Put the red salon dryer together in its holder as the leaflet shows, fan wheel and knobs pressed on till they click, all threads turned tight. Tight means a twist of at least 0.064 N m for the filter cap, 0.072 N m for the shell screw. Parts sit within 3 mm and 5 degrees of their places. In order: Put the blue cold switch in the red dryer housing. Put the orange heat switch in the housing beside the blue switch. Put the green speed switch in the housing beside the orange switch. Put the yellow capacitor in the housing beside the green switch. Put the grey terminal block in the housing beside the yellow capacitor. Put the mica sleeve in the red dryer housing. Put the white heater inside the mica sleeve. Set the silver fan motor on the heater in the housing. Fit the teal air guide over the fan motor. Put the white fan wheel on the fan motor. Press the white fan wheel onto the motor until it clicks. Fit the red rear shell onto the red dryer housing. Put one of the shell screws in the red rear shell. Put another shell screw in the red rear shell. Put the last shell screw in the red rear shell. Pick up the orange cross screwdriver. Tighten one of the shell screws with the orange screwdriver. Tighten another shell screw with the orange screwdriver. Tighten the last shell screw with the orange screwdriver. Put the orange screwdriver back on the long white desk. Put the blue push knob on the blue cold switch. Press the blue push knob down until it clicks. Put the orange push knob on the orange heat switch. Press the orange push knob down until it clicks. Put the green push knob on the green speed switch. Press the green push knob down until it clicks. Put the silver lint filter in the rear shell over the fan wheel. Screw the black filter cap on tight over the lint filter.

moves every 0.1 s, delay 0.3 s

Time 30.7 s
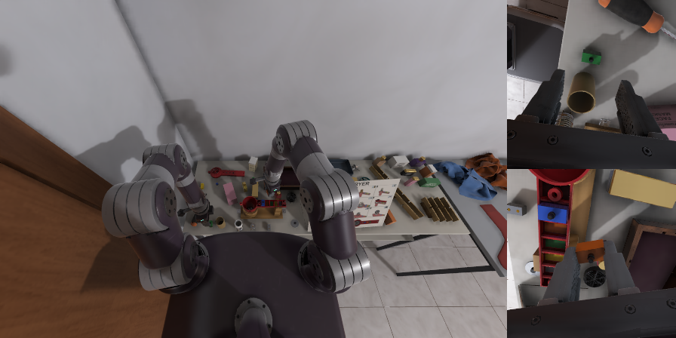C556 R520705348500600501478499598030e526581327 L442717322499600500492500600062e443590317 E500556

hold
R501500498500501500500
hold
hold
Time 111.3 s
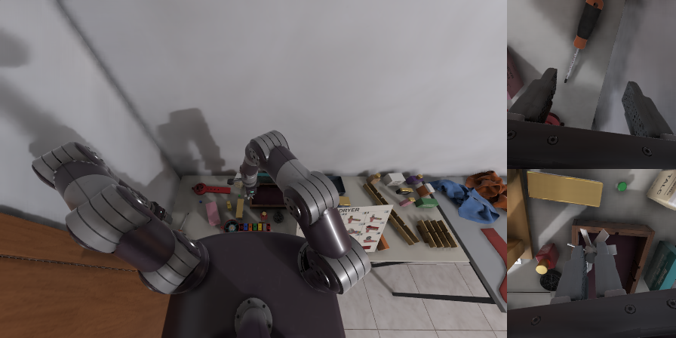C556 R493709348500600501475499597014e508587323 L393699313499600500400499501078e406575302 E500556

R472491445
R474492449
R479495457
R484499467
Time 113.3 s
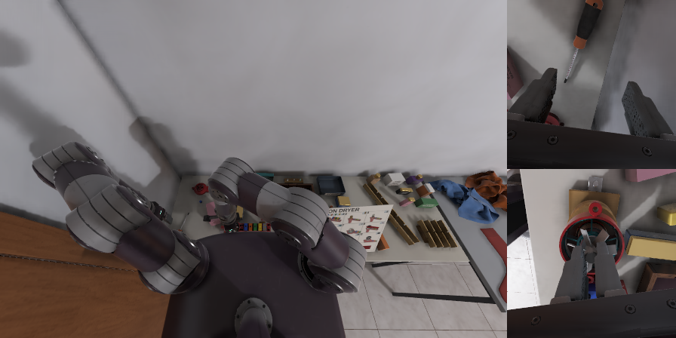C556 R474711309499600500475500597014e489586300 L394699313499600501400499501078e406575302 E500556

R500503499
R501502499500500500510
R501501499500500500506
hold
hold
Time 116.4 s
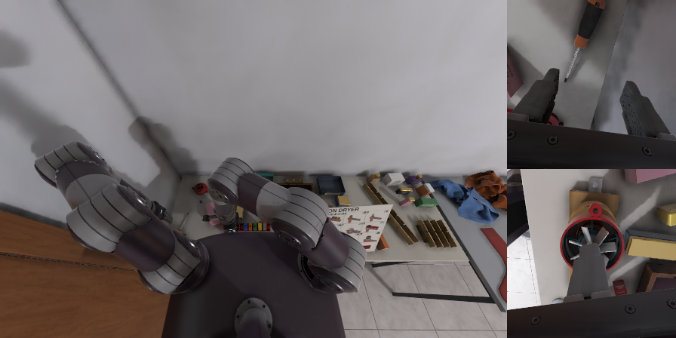C556 R474710309500600500475500597000e489585300 L396700316499600501400499494068e407575304 E500556

R506484499 L532511541500472500500
R519480498 L534513545500469500500
R535477498 L535513546500468500500
R548476497 L536513546501468501500
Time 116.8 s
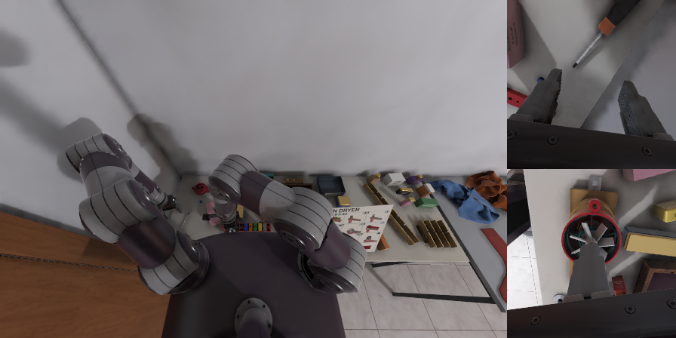C556 R475705309500600500475500597000e490581299 L406704330499600500407499463068e416580316 E500556

R558476496 L536513546501467500500
R562476496 L536513547501467500500
R562475497 L535513546501468500500
R562475498 L532512542502471500500
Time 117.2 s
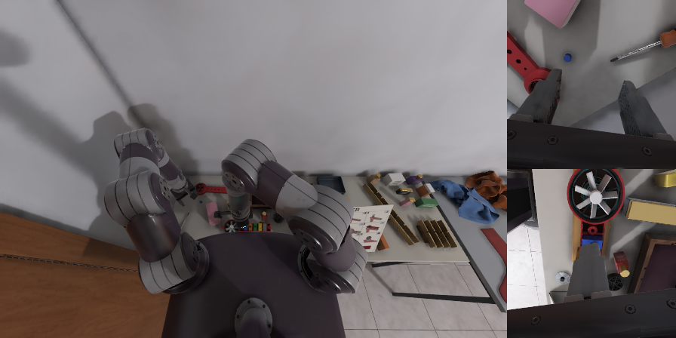C556 R494695308499600501475499597000e502569301 L420710350499600499436498423068e429588328 E500556

R562476497 L528510536502475500500
R562476497 L523507529501479500500
R562476498 L518505522501484499500
R563476501e556480478 L512504515501489499500
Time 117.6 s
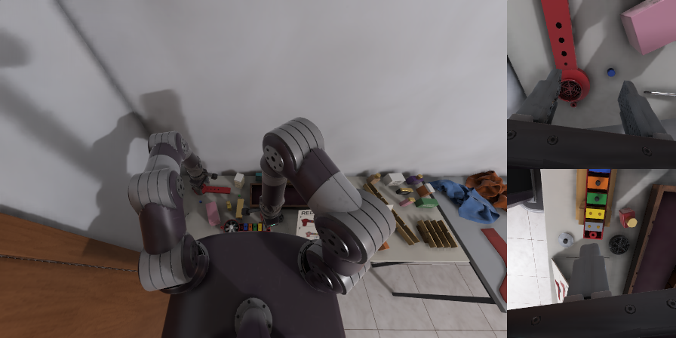C556 R524683306499600500475499597000e524557302 L435716370499600499479499402068e440598335 E500556

R564476504e552482471 L506502510501494500500
R563477507e545485468 L503501504501497500500
R564479509
R563484510
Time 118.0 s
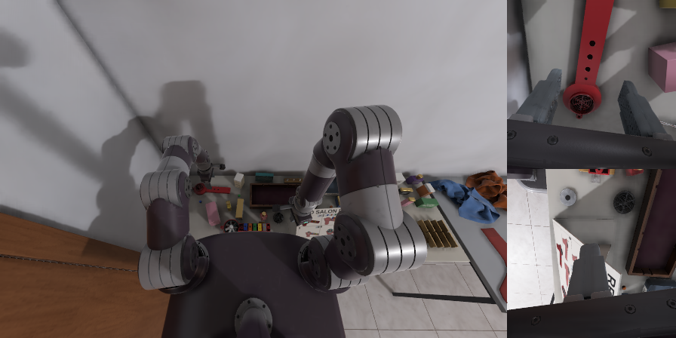C556 R550673307499600500475499597000e548548295 L440718376499600499494499400068e444604337 E500556

R559486513
R550489514
R539492512
R526495508
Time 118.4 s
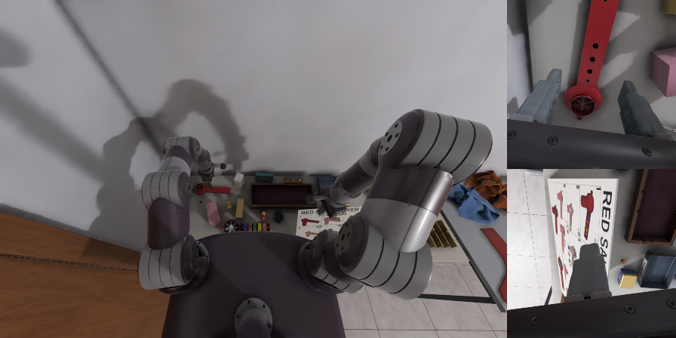C556 R573667313498600501475499597000e562545289 L440718376500600499494499400068e444604338 E500556

R516496505
hold
R502499500
hold
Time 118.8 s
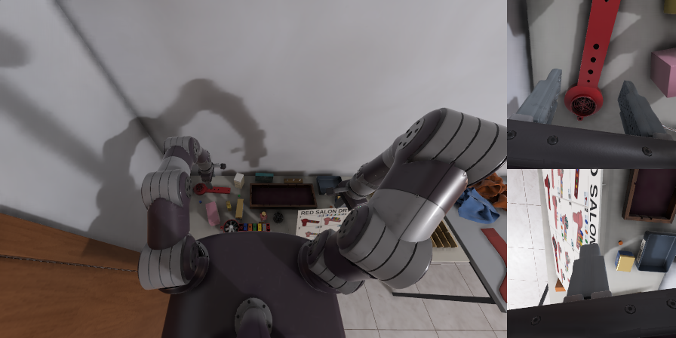C556 R586665317499600500475499597000e567546290 L440718376500600500494500400068e443604338 E500556

hold
hold
hold
R499499499 L499499499
R498499499
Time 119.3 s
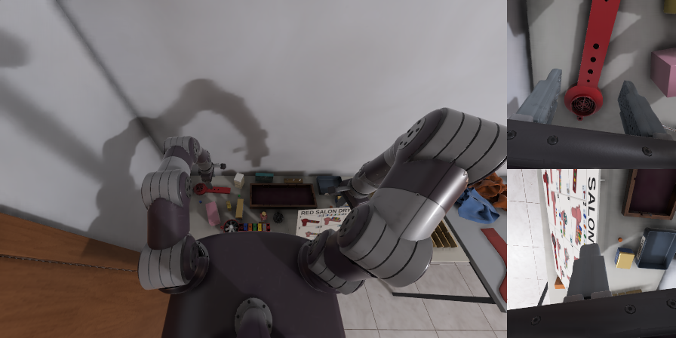C556 R586665317499600500475500597000e567546290 L440718376500600500494500400068e444604338 E500556

L499499499
hold
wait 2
Re496505496 L499506497501501500480
L499514496501502500500
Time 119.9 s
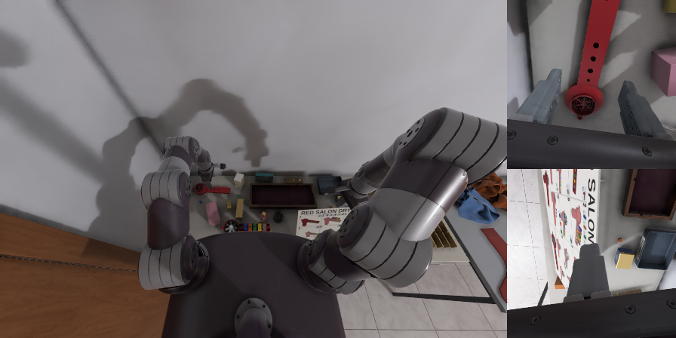C556 R586665317499600500475500597000e567546290 L439718376500600500494500400068e443604337 E500556

L499524496501502500500
L499532498
L500536499
L500532500
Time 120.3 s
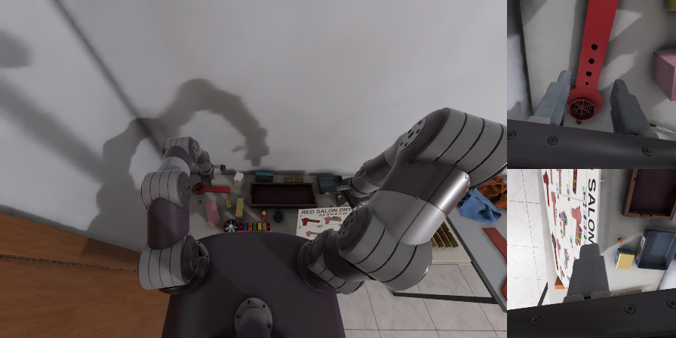C556 R586663317499600500475499597000e566545289 L439725375500600501492501400048e443607338 E500556

L500525498
L500518498
L500512499
L500507500
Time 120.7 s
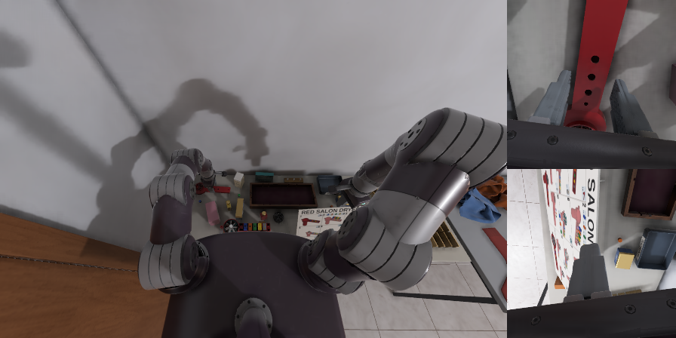C556 R586663317499600500475500597000e566545289 L439737375500600500492500400048e443621337 E500556

L500503500
hold
hold
L500499499500500499479
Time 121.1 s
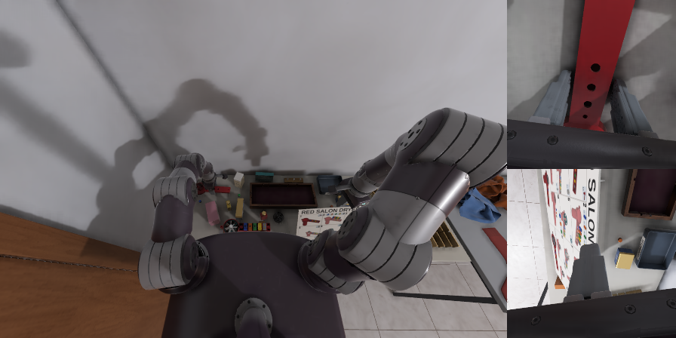C556 R586663317499600500475499597000e566545289 L439741375500600501492501400048e443626337 E500556

hold
hold
hold
hold
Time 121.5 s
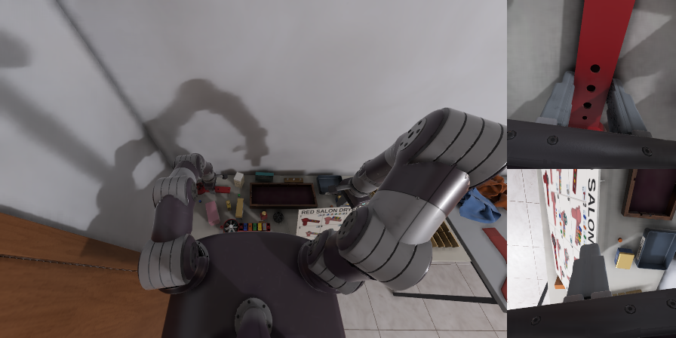C556 R586663317499600500475499597000e566545289 L439741375500600501492501400038e443626337 E500556

hold
R500501504500499500500 L500493499
R500504511500498500500 L500484499
R499508522500496500500 L500471500
R497512533500494500500 L500459500
R493519541500492500500 L502452499
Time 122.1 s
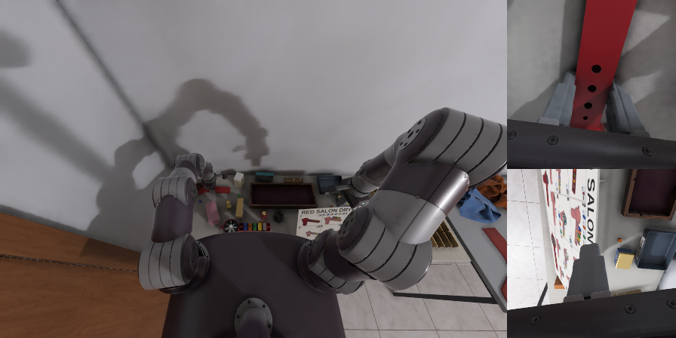C556 R586663319499600500474500596000e567546291 L439739375500600501492501400038e443622337 E500556

R489525547501491500540 L505453495
R485529547501491500540 L512464489
R481531546501490500535 L522476482499499500500
R478532544502490500500 L534486473499498500500
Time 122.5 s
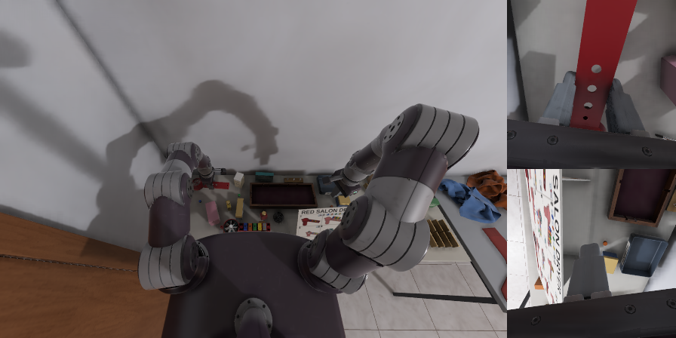C556 R584670334499600499464501593000e568555305 L440721375500600502492502400038e444603337 E500556

R477534542502491500500 L543490466
R475535540501491500500 L548490462499498500500
R473535539501491500500 L550491461499498500500
R473536538502491501500 L550491460499498500500
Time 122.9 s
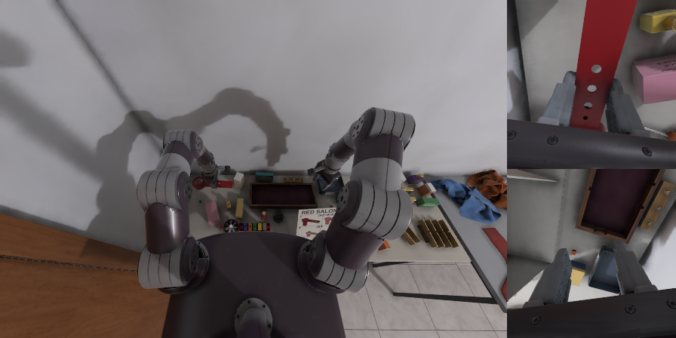C556 R575685355500600499451501587050e564570322 L451712366500600501494501400038e453591333 E500556

R473536538502491501500 L549491461499498499500
R474534536502491500500 L548491462499498499500
R476530532502492500500 L545492464
R480525527501494500500 L538493469499498500500
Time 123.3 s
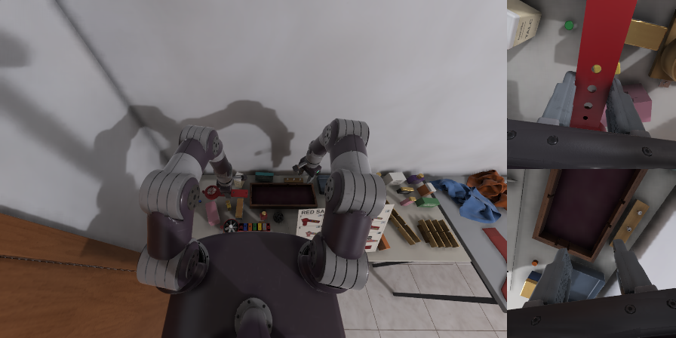C556 R564701372499600499439501580050e557590334 L473708349499600501497501400038e470584327 E500556

R484519521501495500500 L530494476
R489513514 L521496483
R493507508501498500500 L512498489
L505499494
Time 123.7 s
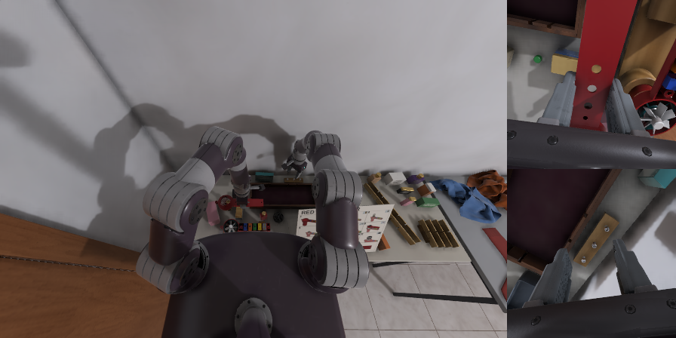C556 R554714387500600499430501572050e551607339 L492705334499600500499500400038e484580318 E500556

R499500500
hold
hold
hold
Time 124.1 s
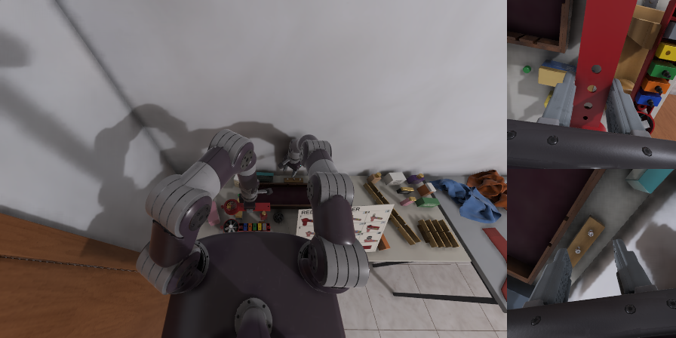C556 R552717389500600499429501571050e550611339 L496704331500600500499500400038e486580317 E500556

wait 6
L500499493501500499500
L499499486503499499500
L498500478504499500500
L498500471505500500500
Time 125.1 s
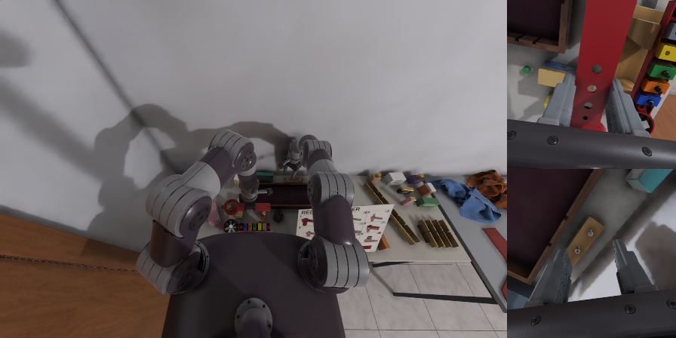C556 R552717389500600499429500571050e550611339 L496704330500600500500500400038e487580316 E500556

L498500469506500499500e527495503
R499498498501500500500 L496501468505500500500e532494510
L497503471507500499500e518499489
L496502475510500498500e514500485
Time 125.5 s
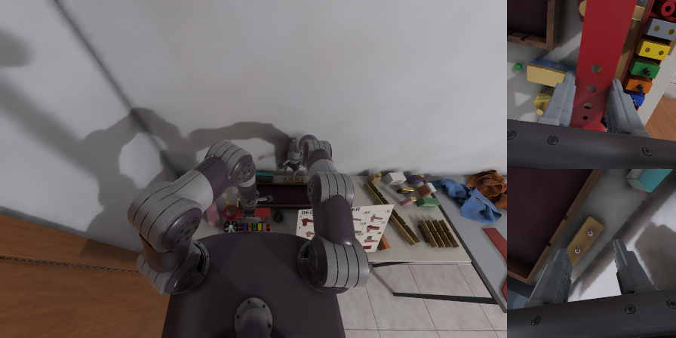C556 R552717389500600499429500571050e550611340 L496705322501600506500506400038e487580306 E500556

L495500479e470510450
L495502484509499498500e472511459
L496505490e489509485
Re500499503 L498508496e503507503
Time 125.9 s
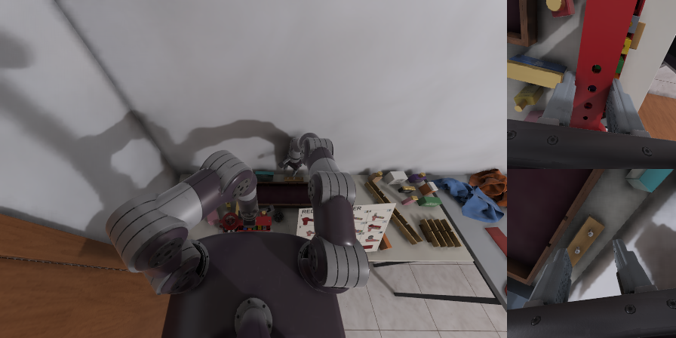C557 R552710389500600500429500571050e550604339 L495699310501599510500510401038e480576289 E500556

L500509499e507505508
L501506500e506503507
L499503500e504501505
L499501501e502501505
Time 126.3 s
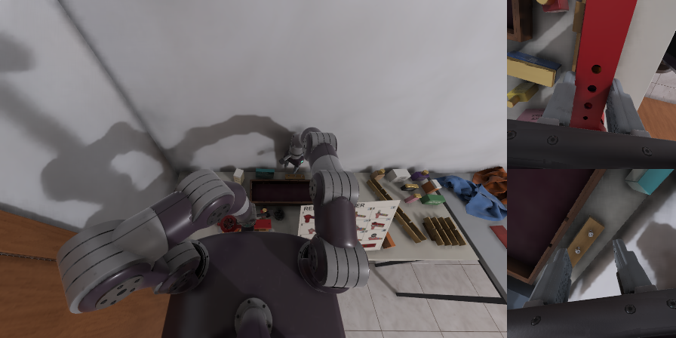C556 R552707390500600500429500571050e551601340 L495699308502599513500513401038e477577286 E500556

L499501503e503501506
L499501504e503500506
Le502500505
L499502500501500500500e502501504
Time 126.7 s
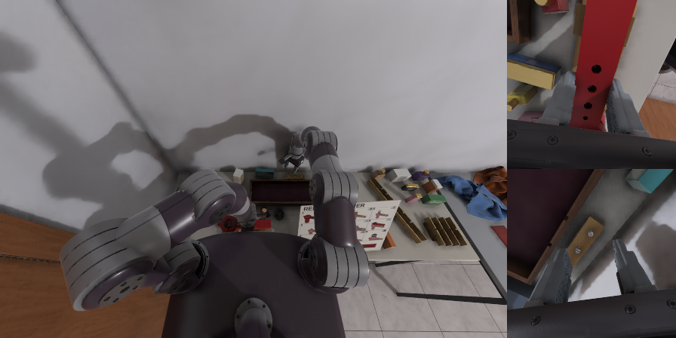C556 R552706389500600500429500571050e551600340 L495699309502599513500513401038e477577286 E500556

L499500500499499500500e505499507
L500500500496499500500e554485561
L500501500493500500500e559487572
L499503500493500500500e555494573
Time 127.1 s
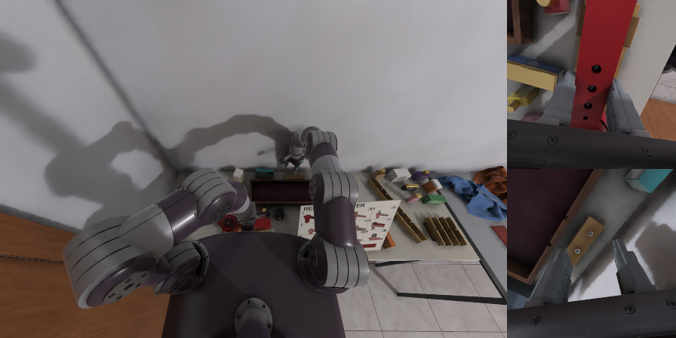C556 R552707389500600500429500571050e550600340 L495700310502599512500512401038e478577288 E500556

L498503499496499499500e562501578
L492508502500500501500
hold
hold
